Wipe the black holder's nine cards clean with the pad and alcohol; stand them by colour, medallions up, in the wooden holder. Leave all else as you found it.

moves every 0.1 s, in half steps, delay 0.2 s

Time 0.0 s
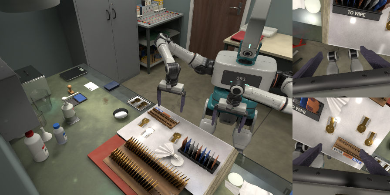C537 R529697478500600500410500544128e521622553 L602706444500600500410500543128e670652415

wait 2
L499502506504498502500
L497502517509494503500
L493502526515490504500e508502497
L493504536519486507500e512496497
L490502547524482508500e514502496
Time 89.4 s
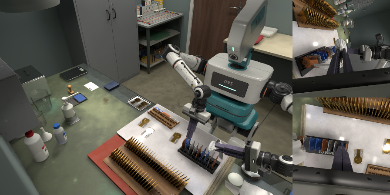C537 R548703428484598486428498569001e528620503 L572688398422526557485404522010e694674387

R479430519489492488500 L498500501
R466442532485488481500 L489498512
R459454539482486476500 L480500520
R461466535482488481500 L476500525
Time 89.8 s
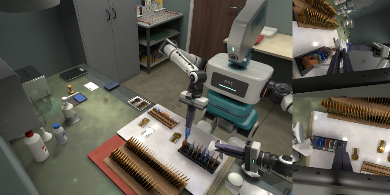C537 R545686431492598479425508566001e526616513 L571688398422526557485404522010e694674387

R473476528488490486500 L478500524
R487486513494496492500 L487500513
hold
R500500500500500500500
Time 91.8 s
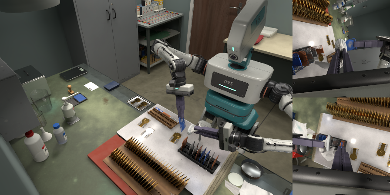C537 R538679438508594468422526558001e515623532 L552687427422526557485404522010e681675384

L477504520
L479504504
L478502500
L501502519e496486498
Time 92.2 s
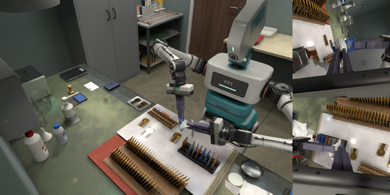C537 R537679438508594468422526558001e515623532 L545688435422526557485404522010e672674383

L520502537e512480497
L510498522
L485496488
L470492469
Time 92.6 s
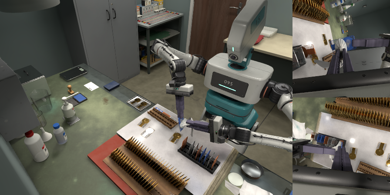C537 R537679439507595469422524558001e515623532 L546688438421525557485404522010e672673382

L470494469
L491500497
L513506523
L528510539
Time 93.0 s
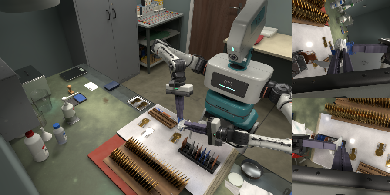C537 R536679438506595469422524558001e515623532 L542687433422525558485404522010e669674383

L527512537
L505504511
L480498484
L467494469
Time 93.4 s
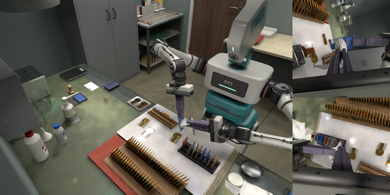C537 R537679439507595469422524558001e515623532 L546688438421525557485404522010e672673382

L470492469e476494499
L492498496e490492499
L514506522e509490499
L527512540e516492499
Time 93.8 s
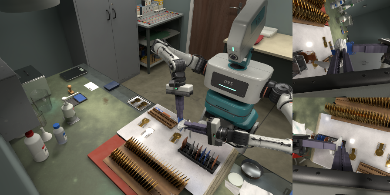C537 R536679438506595469422524558001e515622532 L542687433422525558485404522010e669674383

L525510538
L506504513
L487496484
L496494472
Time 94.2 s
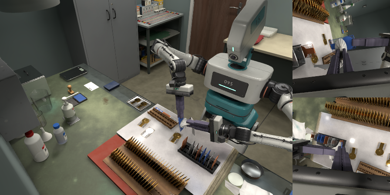C537 R537679439507595469422524558001e515623532 L546688438421525557485404522010e672673382

L519492468
L543492452
L552494437
L551500425e556502508
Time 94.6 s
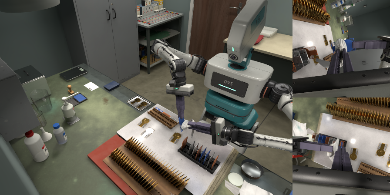C537 R538679438508595468422526558001e515623532 L548687432422526557485404522010e674673383

L546504421
L546504421
L544506425
L536504438
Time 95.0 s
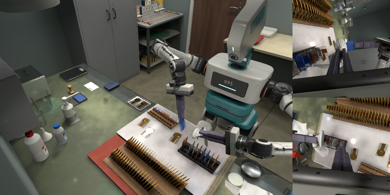C537 R538679438508594468422526558001e515623532 L559687415422526557485404522010e685674384

L525502455
L513502477
hold
hold
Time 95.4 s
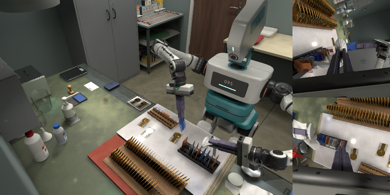C537 R538679438508594468422526558001e515623532 L567688403422526557485404522010e691675386

hold
hold
hold
hold
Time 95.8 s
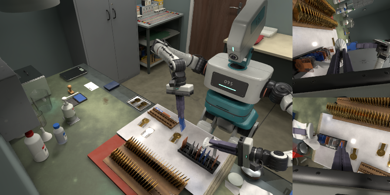C537 R537679438508594468422526558001e515623532 L567688403422526557485404522010e691675386

hold
hold
hold
hold
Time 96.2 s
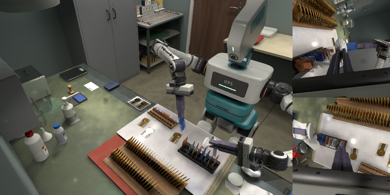C537 R538679438508594468422526558001e515623532 L567688403422526557485404522010e691675386

hold
hold
hold
hold
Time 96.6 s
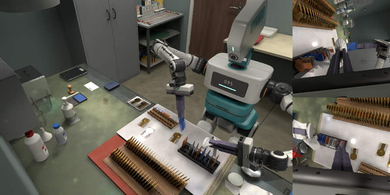C537 R538679438508594468422526558001e515623532 L567688403422526557485404522010e691675386

R490504521501502502500 L513502501497498492500
R480506547504504502500e496500541 L530506502492494481500
R467508573505506504500e494504564 L554508505486490468500
R459512590506506508500e493514579 L572510507481488457500
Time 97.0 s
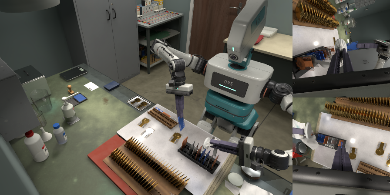C537 R536680441507595469423525559001e514623534 L568688403423530556480405524010e692674386

R455514599507506507500e493522584 L584514507478488449500
R455514602507508507500e498526583 L591514507477486448500
R455514599507508507500e500532584 L594514505477484448500
R455514599507508507500e505538580 L597514505476484446500
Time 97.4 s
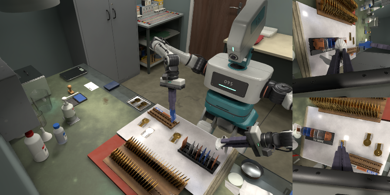C537 R527682461501596472425519563001e513626550 L585691405433561542449421533010e702664389

R454514600510508508500e509542578 L596518504479484447500
R454514600510506508500e513546573 L593526503480486448500
R455514599507506507500 L590544505480488451500
R454514600507508507500 L585558506481488453500
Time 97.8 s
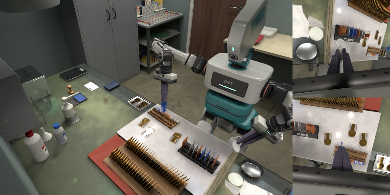C537 R517685483494597477428511568001e514634569 L606694405458588521419453535010e706657391

R454512600510508508500 L578566506481488457500
R456512596510508508500 L570566504485490462500
R464510579507506507500 L553550503488492472500
R474508558505504504500 L534532504492494481500
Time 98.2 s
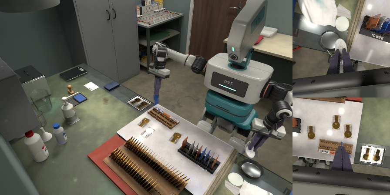C537 R508688505488598483431504572001e518648585 L624707406488599505406487531010e704656390

R486502529504502502500 L517516501
R494500509 L506504501501500497500
hold
R500500500
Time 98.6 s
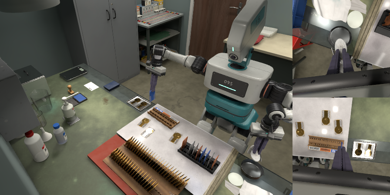C537 R503690515485598485433501574001e522657592 L630713407500600500404500528010e702658389

hold
hold
hold
hold
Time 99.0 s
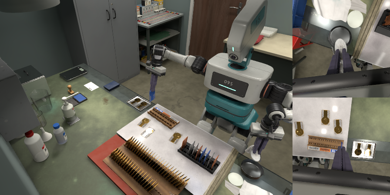C537 R503690515485598486433500574001e522657592 L630713407500600500404500528010e702658389

hold
hold
hold
hold
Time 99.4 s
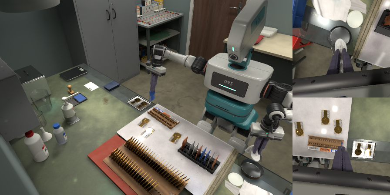C537 R503690515485598486433500574001e522657591 L630713407500600500404500528010e702658389

R500516500
R500534500
R498560501
R500576500
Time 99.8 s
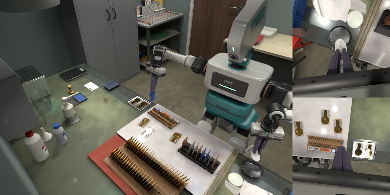C537 R503692515485598486433500574001e522657592 L630713407500600500404500528010e702658389

R500572500
R500556500
R500542500
R500532500
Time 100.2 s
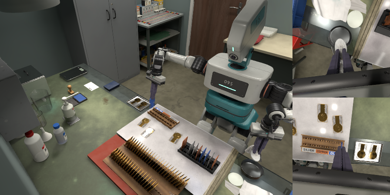C537 R503707515485598486433500574001e525663595 L630713407500600500404500528010e702658389

R500524500
R500516500
R502508499e502508499
hold
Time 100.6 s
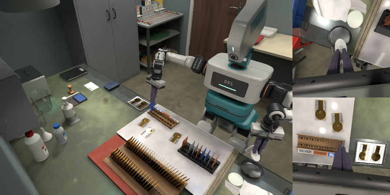C537 R503714515485598486433500574001e527664596 L630713407500600500404500528010e702658389

hold
hold
R500500500500500500512
hold
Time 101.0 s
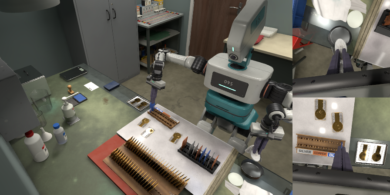C537 R503715515484598486433500574001e527665596 L630713407500600500404500528010e702658389

hold
hold
hold
hold
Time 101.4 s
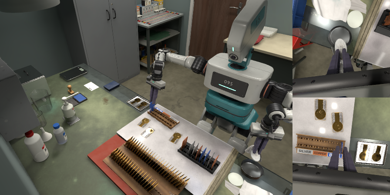C537 R503715515484598486433500574013e527665596 L630713407500600500404500528010e702658389

R500488500 L499510496
R500466500 L499526491
R507454488 L497546485
R518452469 L497564481e506514501
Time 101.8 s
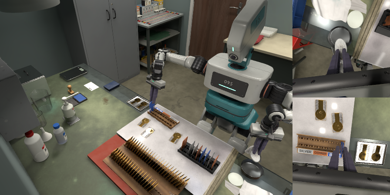C537 R503713515484598486433500574013e526665596 L630715406500600500404500528010e702658389

R530464444 L497566481e506510501
R540486423500498500500 L498552487
R548502413500496500500e460422426 L498540494
R550504409 L498534497
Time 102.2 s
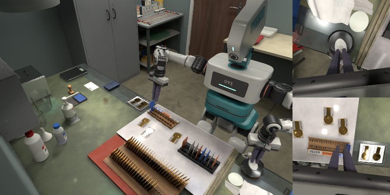C537 R508704506484598486433499574013e521657590 L629728403501600500404500528010e703661389

R549502407500498500500 L498526497
R551502406 L499520498
R551502406497498499500e487442393 L500512500
R552504408497496499500e496448392 L500504500
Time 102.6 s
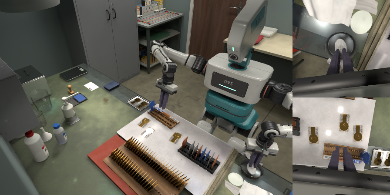C537 R518704486484598488432498573013e513640571 L629735402500600500404500528010e703663389

R549504407
R549502407499498498500
R551502406500498500500
R551502406498496501500e524480395
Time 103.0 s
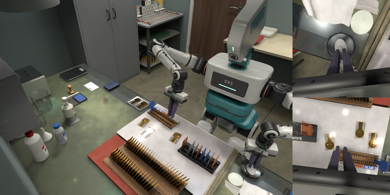C537 R529705466484598487431498572013e511628546 L629735402500600500404500528010e703663389

R549502407e530486401
R547502409e534494406
R547502409500498500500e539500407
R550502409e543506409
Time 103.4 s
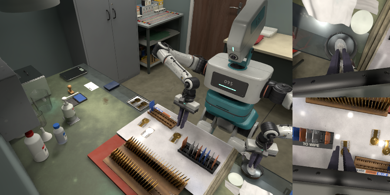C537 R541706446484598487429497571013e516624522 L629735402500600500404500528010e703663389

R545502420e541508425
R533502437497498499500e534506446
R520500461
R508500483
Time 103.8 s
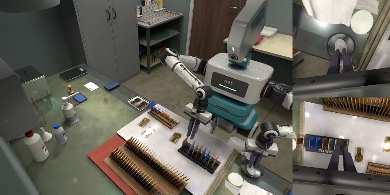C537 R551706427484598488429497570013e526625502 L629735402500600500404500528010e703663389

hold
hold
R498500501
hold
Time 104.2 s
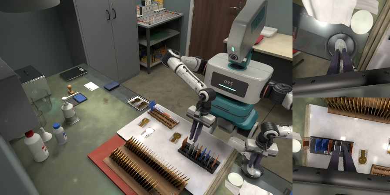C537 R553706424484598487428498570013e529625497 L629735402500600500404500528010e703663389

hold
R497500499
hold
hold
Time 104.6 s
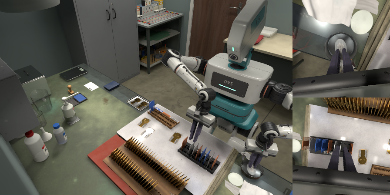C537 R553706424484598487428498570013e529625498 L629735402500600500404500528010e703663389

hold
R502510499 L500480500
R503522498500498500500 L500460500
R503534501 L502450499
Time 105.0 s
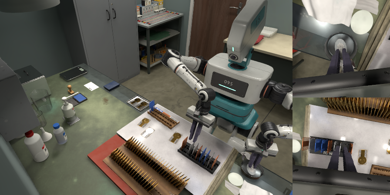C537 R552706424484598487428498570013e528625498 L629735402500600500404500528010e703663389

R501544502 L500452500
R498540504 L500470500
R495530503 L500490500
R498514501
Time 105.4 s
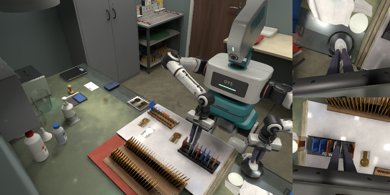C537 R553714424484598487428498569013e528629496 L629725402500600500404500528010e703661389

R500504500
hold
R500500500500500500487
hold
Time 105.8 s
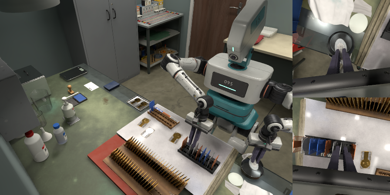C537 R552717424484598486428498569013e527630496 L629724402500600500404500528010e703661389

hold
hold
hold
hold
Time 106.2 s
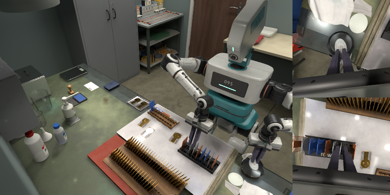C537 R552717424484598486428498569007e527630496 L629724402500600500404500528010e703661389

hold
hold
hold
hold
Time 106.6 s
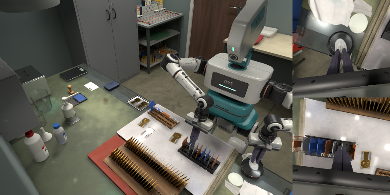C537 R552717424484598486428498569001e527630496 L629724402500600500404500528010e703661389

hold
hold
hold
R502486499 L493484500503502508500
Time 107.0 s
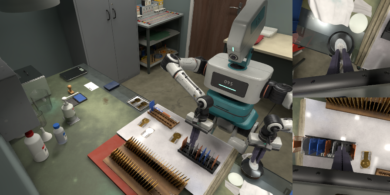C537 R552717424484598486428498569001e527630496 L629724402500600500404500528010e703661389

R502468499 L484466501506504516500
R502438499e508470512 L473440503512508526500
R500416500499500498500e508462519 L463418503517512537500
R497402502498500497500e502462528 L455410504520514544500
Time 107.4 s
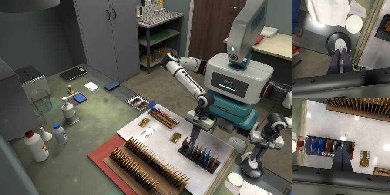C537 R552712424484598487428498569001e527629496 L627719402492600503405491531010e705660390

R490402507494498494500e494468538 L446412505521514546500
R474412522491494489500e471480565 L428430504521514546500
R457424540487490484500e452496590 L410450502522514548500
R447432550485488481500e444510604 L396466502523514549500
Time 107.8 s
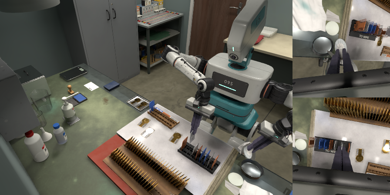C537 R551691425488598483427503568001e528621503 L616700403462590520417457536010e714658395

R445436551484488479500e449520604 L389478502522514551500
R454448543486490483500e463520582 L387482500522514551500
R468466531491492489500 L390482501522514551500
R484484515497496495500 L395482500520514549500
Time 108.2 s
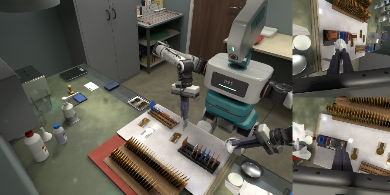C537 R539676436504595471423521560001e516622524 L593693403436565540444424534010e710660393

L403482499520512544500
L428488500515508533500
L453492502510506522500
R500498500 L478496503505504511500
